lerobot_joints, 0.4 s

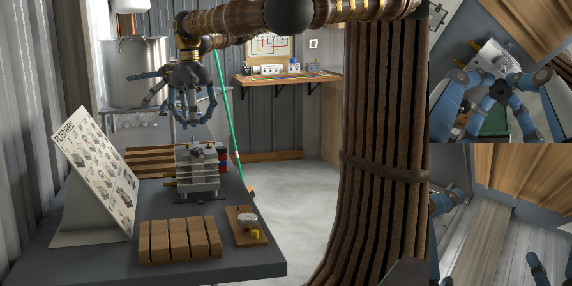R joints 93 80 -104 136 34 -77 8, 581 -506 198, 57 -29 -77, 67 71 22, 150, tips 0 -85 179, 146 0 157, 0 85 179, -146 0 157. L joints 10 87 -92 98 87 -88 156, 589 -135 205, -1 0 -100, -37 -93 0, 32, tips 0 25 178, 25 0 178, 0 -26 178, -26 0 178. Torso joints 456. Base. Camera 1141 1104 484, -43 -86 -25, -89 46 -4
{"right_j1.pos": 93.3, "right_j2.pos": 79.8, "right_j3.pos": -104.0, "right_j4.pos": 136.4, "right_j5.pos": 34.1, "right_j6.pos": -77.1, "right_j7.pos": 7.9, "right_grip.pos": 77, "right_thumb_x.pos": 0.0, "right_thumb_y.pos": -84.8, "right_thumb_z.pos": 178.8, "right_index_x.pos": 145.7, "right_index_y.pos": 0.0, "right_index_z.pos": 157.4, "right_middle_x.pos": 0.1, "right_middle_y.pos": 84.5, "right_middle_z.pos": 178.9, "right_ring_x.pos": -146.1, "right_ring_y.pos": -0.1, "right_ring_z.pos": 157.2, "left_j1.pos": 10.2, "left_j2.pos": 86.7, "left_j3.pos": -92.4, "left_j4.pos": 97.5, "left_j5.pos": 86.8, "left_j6.pos": -87.9, "left_j7.pos": 155.7, "left_grip.pos": 16, "left_thumb_x.pos": 0.0, "left_thumb_y.pos": 25.1, "left_thumb_z.pos": 178.0, "left_index_x.pos": 25.0, "left_index_y.pos": 0.0, "left_index_z.pos": 177.9, "left_middle_x.pos": 0.0, "left_middle_y.pos": -26.2, "left_middle_z.pos": 177.6, "left_ring_x.pos": -26.4, "left_ring_y.pos": 0.0, "left_ring_z.pos": 177.6, "t1.pos": 456.2, "forward.pos": 0.0, "left.pos": 0.0, "turn_left.pos": 0.0}

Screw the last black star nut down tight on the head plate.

{"right_j1.pos": 93.2, "right_j2.pos": 80.3, "right_j3.pos": -103.2, "right_j4.pos": 136.8, "right_j5.pos": 34.9, "right_j6.pos": -77.4, "right_j7.pos": 8.0, "right_grip.pos": 76, "right_thumb_x.pos": 0.0, "right_thumb_y.pos": -84.6, "right_thumb_z.pos": 178.9, "right_index_x.pos": 145.3, "right_index_y.pos": 0.0, "right_index_z.pos": 157.9, "right_middle_x.pos": 0.1, "right_middle_y.pos": 84.2, "right_middle_z.pos": 178.9, "right_ring_x.pos": -146.7, "right_ring_y.pos": -0.1, "right_ring_z.pos": 157.1, "left_j1.pos": 8.4, "left_j2.pos": 85.9, "left_j3.pos": -93.7, "left_j4.pos": 96.2, "left_j5.pos": 85.1, "left_j6.pos": -86.4, "left_j7.pos": 161.1, "left_grip.pos": 9, "left_thumb_x.pos": 0.0, "left_thumb_y.pos": 12.5, "left_thumb_z.pos": 171.4, "left_index_x.pos": 6.2, "left_index_y.pos": 0.0, "left_index_z.pos": 168.1, "left_middle_x.pos": 0.0, "left_middle_y.pos": -7.4, "left_middle_z.pos": 167.7, "left_ring_x.pos": -7.6, "left_ring_y.pos": 0.0, "left_ring_z.pos": 167.8, "t1.pos": 449.9, "forward.pos": 0.1, "left.pos": 0.0, "turn_left.pos": 0.0}
